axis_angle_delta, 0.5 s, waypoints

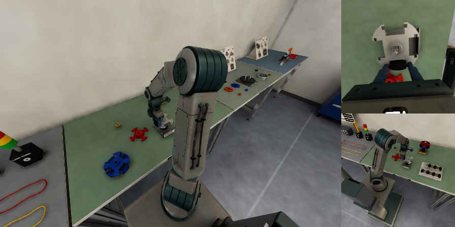R 437 -126 94, 1 0 -100, -100 0 -1, 54. Base. Camera -10 100 633, 58 -44 -69, -60 -80 0

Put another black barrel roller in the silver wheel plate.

position: -0.1 -0.4 2.2; rotation: -0.49 -0.87 0.03 0.1
base: 0.0 0.0 0.0
